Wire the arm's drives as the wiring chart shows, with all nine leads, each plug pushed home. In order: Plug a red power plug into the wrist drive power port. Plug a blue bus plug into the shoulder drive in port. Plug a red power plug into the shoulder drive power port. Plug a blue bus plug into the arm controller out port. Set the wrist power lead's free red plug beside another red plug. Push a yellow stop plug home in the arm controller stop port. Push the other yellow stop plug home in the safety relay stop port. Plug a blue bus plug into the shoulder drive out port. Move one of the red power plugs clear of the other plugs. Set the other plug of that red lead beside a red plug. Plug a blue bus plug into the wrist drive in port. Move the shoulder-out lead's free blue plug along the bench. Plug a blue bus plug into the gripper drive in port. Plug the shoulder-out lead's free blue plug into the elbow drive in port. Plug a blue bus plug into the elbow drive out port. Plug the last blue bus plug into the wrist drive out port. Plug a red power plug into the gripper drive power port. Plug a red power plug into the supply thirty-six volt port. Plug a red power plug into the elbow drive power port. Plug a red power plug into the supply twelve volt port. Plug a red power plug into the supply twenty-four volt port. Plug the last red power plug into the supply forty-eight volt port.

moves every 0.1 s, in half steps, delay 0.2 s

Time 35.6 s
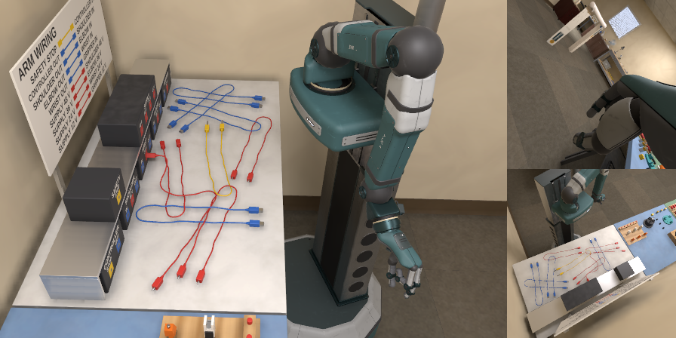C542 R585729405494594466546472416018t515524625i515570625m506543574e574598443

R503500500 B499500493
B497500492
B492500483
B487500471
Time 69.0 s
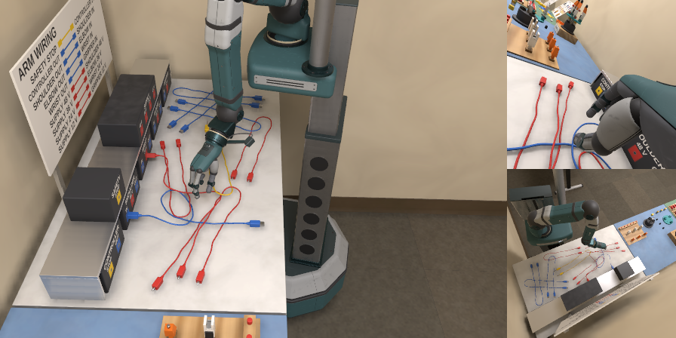C542 R466724480493595470438472427018t515524624i515570626m506544574e485594520

B490500457
B488501449
R499500502 B487501441
B485501434
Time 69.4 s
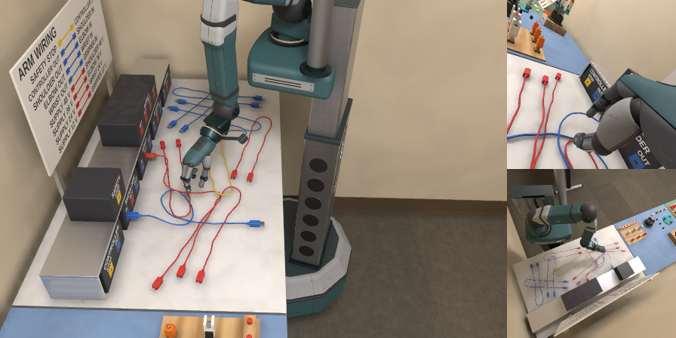C542 R459724487490595471431472433018t515524624i515570626m506544574e482594525

B484501428
B483501424
B483501422
B483501422
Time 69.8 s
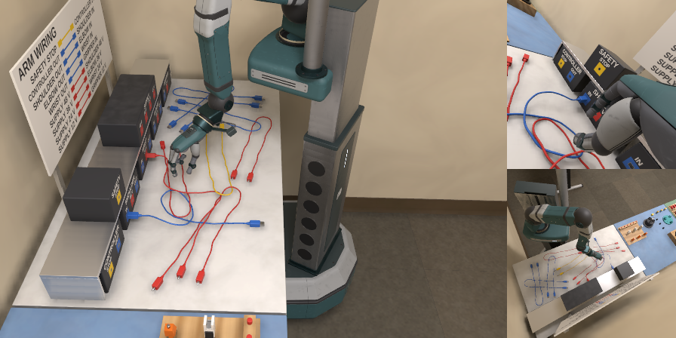C542 R448724503484595474419472448018t515524624i515570626m506544574e478594535

R499498502 B484501423
B485501426
B485501431
B487501438
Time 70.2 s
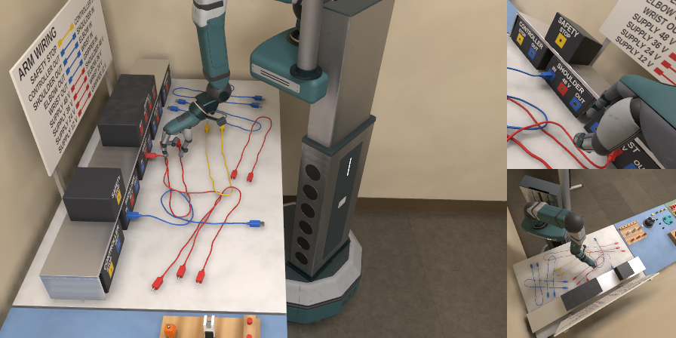C542 R440724524479595478409472468018t515524624i515570626m506544574e477594549

B489501445
R500500500 B491501454
B493501464
R500500498 B495501476
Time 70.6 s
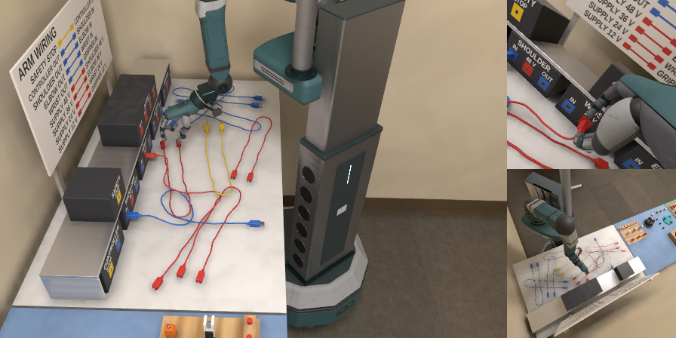C542 R437724542475595483405472486018t515524624i515570626m506544574e478594559

B498501487
R500500498 B496501495
B489501498
B478501500
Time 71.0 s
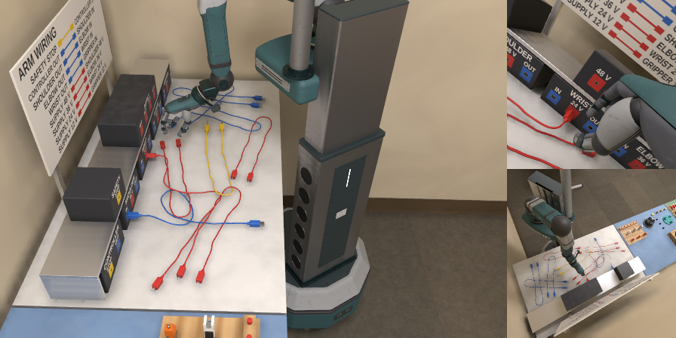C542 R436724549474595485404472493018t515524624i515570626m506544574e479594563

B467500504
B457500508
B449500507
B443499507
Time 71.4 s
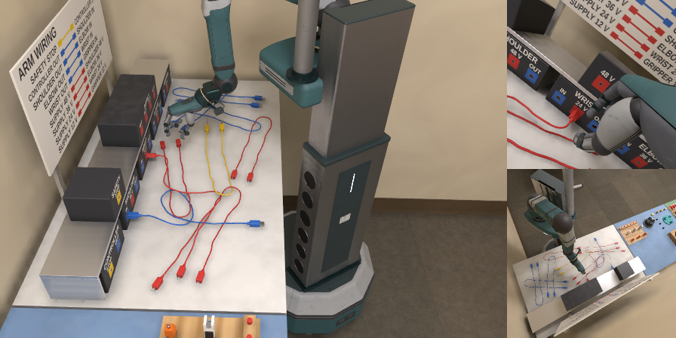C542 R440724544474595485404473494018t515524624i515570626m506544574e483594557

B437499507
B433499505
B431499504
B432498504
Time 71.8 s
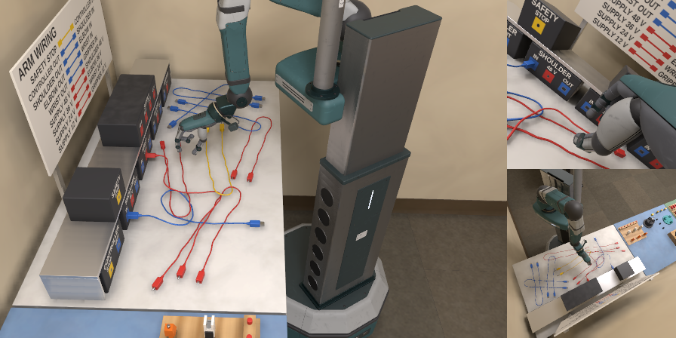C542 R452724523474595485404472494018t515524624i515570626m506544574e495594536

B434498503
B437498500
B443498499
B450499498
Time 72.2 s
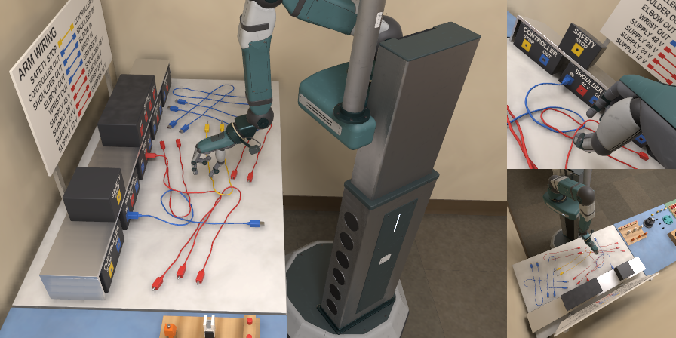C542 R467724497474595485404472494018t515524624i515570626m506544574e509594511

B458499497
B468499498
B479499498
B490499498
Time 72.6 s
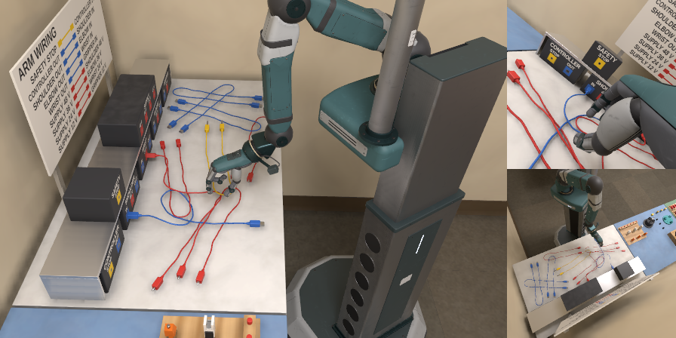C542 R478724478474595485404472494018t515524624i515570626m506544574e521594492

hold
hold
hold
hold
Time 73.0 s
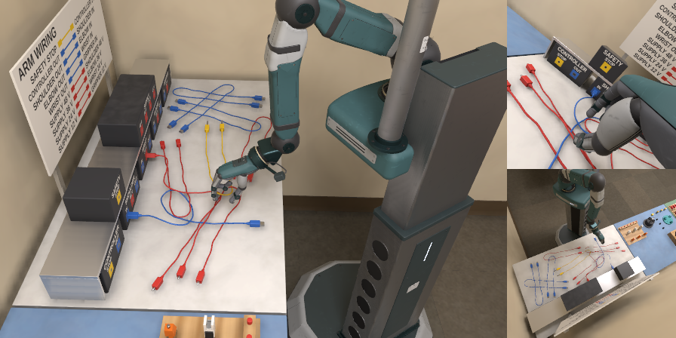C542 R481724474474595485404472494018t515524624i515570626m506544574e523594487

R479508478487506495500 B500500500
R455518457475514489500
R439524439466518484500
R434528429462522482500
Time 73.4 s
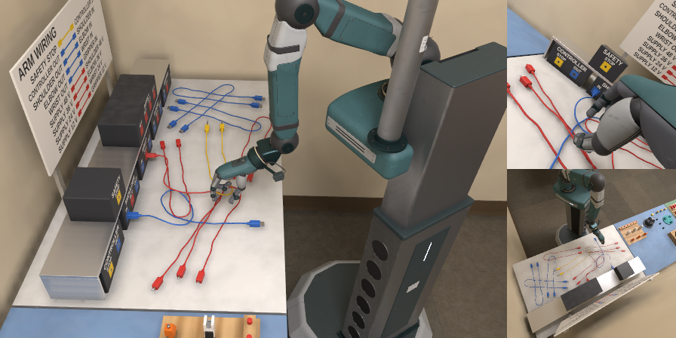C542 R480724472474595482404473497018t515524624i515570626m506544574e523594487

R434526429464524482500
R438524435466522484500
R449520445472520487500
R461516460479516488500
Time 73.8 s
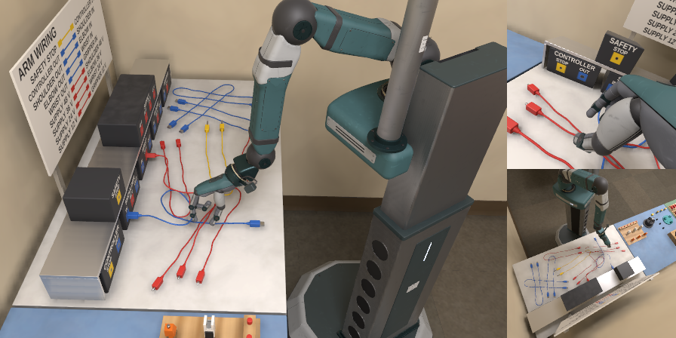C542 R466730457482591461402488517018t515524624i515570626m506544574e522601481

R479508478487510493500
hold
hold
R500500502
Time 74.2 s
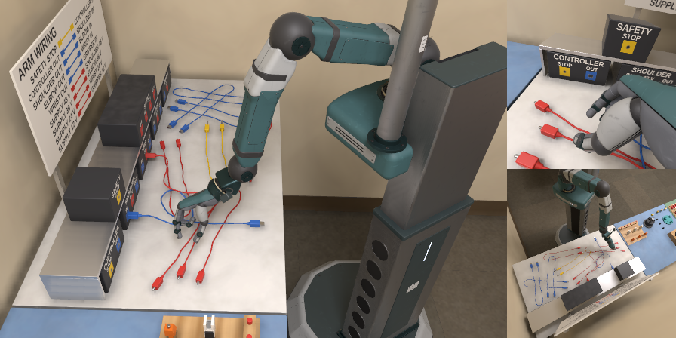C542 R458734447485585449404500529018t515524624i515570626m506544574e521607477

R498502498
R494512481502494500500
R490524461504490500500
R486530451506488499500
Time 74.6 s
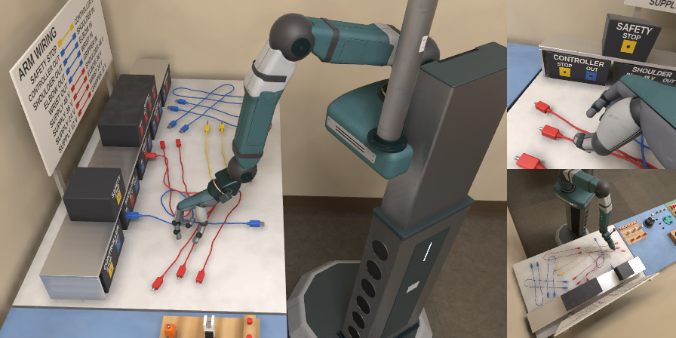C542 R458734447485585449404500529018t515524624i515570626m506544574e521607477

R486532451506488499500
R489538459504490500500
R494542468502492500500
R496538482
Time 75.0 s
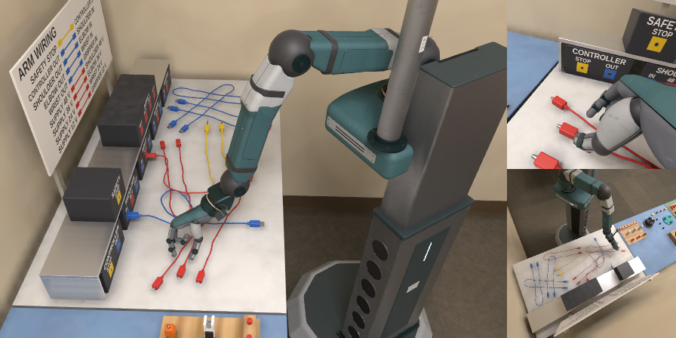C542 R455741437490587451402500521018t515524624i515570626m506544574e520614472

R500530496
R500516502
hold
R500502500
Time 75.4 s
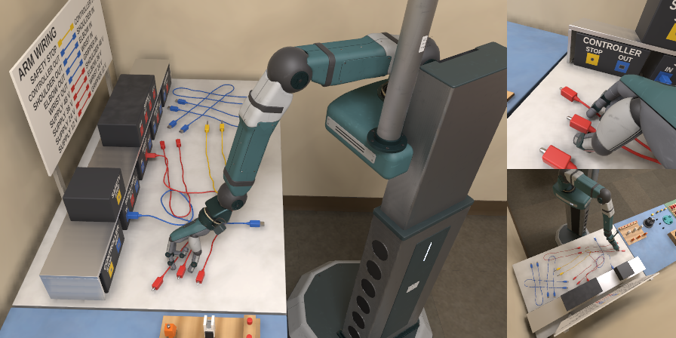C542 R455748434491587452402500518018t515524624i515570626m506544574e520622470

hold
Rt500504501i500494500
hold
Rt500504500i500494500
Rt499506500i500494500
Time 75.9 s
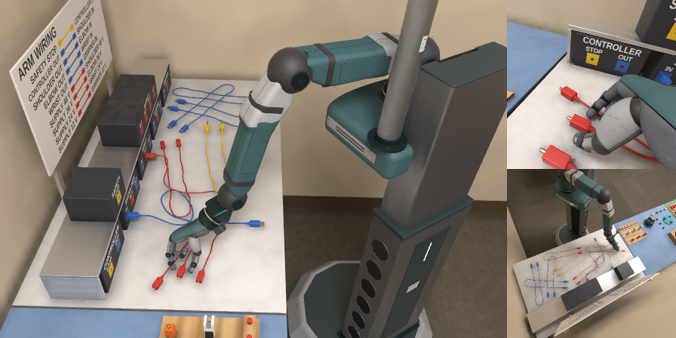C542 R455748434491587452402500518016t516525625i515567626m506544574e520623470

Rt499506500i500494500
Rt499506500i501494500
Rt499507500i501493500
Rt498505499i500498499
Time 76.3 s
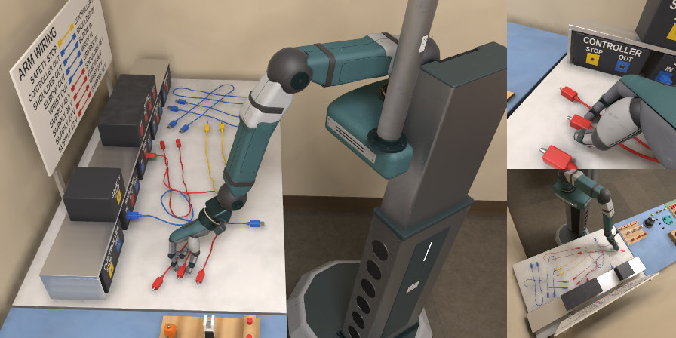C542 R455748433491587452402500518007t517529625i515560626m506544574e520623470

Rt500514495i502487495m500500499
Rt501526489i504476488m500500497
Rt503534484i507468483
Rt502533485m500500497
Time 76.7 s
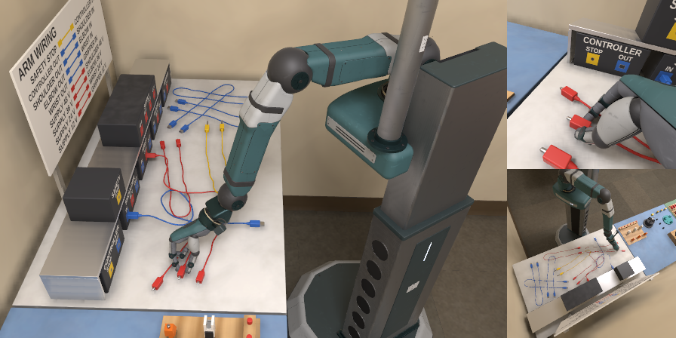C542 R455748433491587452402500518004t517532625i516558626m506544574e520623470

R500496502m500500497
R500478502m500500497
R500456500t503529487i506471485m500500497
R500446500t502522492i504477490m500500497
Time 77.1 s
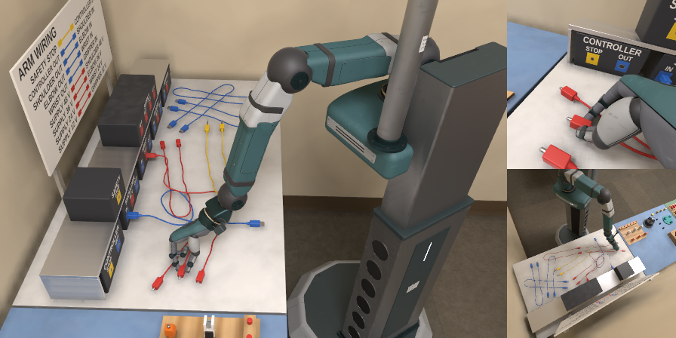C542 R455748434491587452402500518002t516533624i516557625m506544570e520623470

R500452500t501515495i503484494m500500497
R500470500m500500497
Rm500500497
Rm500500497
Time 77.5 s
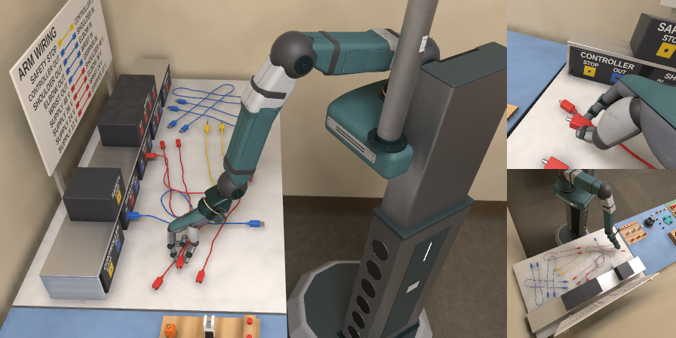C542 R455738434491587452402500518003t516533624i517558626m506544566e521614470

hold
R498496504498502500500
R489482525491516493500
R480466551484530484500
R471462568479542478500
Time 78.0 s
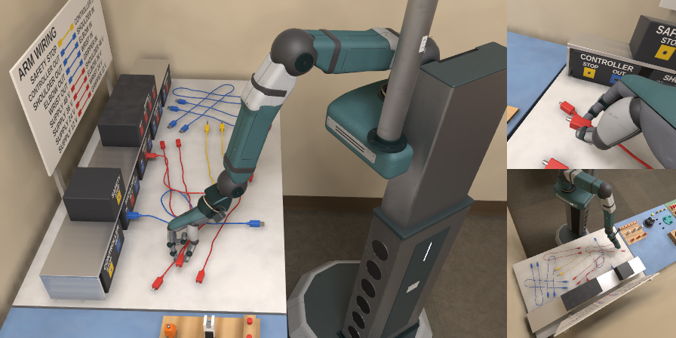C542 R454737434490587451402500519003t516532624i517558626m507544563e521612471

R468468576477548474500t502515495m500501500
R467482580477550474500
R467492582477550476500t503519494i503481492
R469498582477552478500t503522492i503478490
